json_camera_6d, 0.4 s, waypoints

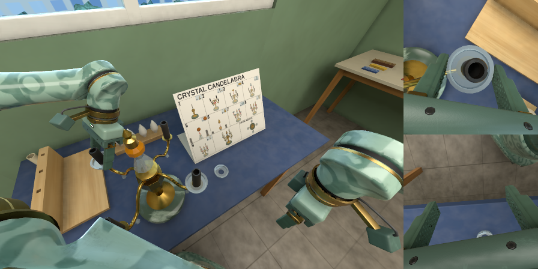R 222 179 358, 1 67 74, -78 47 -41, 87. L -278 66 413, -30 87 40, -78 -46 42, 57. Base. Head 21 48. Camera 563, 0 -67 -74
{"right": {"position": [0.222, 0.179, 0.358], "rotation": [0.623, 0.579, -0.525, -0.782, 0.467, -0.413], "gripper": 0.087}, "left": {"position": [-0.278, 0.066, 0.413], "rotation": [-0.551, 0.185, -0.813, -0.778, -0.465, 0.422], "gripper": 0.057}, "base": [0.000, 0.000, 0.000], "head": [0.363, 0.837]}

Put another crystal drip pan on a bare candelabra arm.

{"right": {"position": [0.222, 0.179, 0.358], "rotation": [0.623, 0.579, -0.525, -0.782, 0.467, -0.413], "gripper": 0.087}, "left": {"position": [-0.278, 0.073, 0.420], "rotation": [-0.553, 0.188, -0.811, -0.778, -0.465, 0.423], "gripper": 0.073}, "base": [0.000, 0.000, 0.000], "head": [0.363, 0.837]}
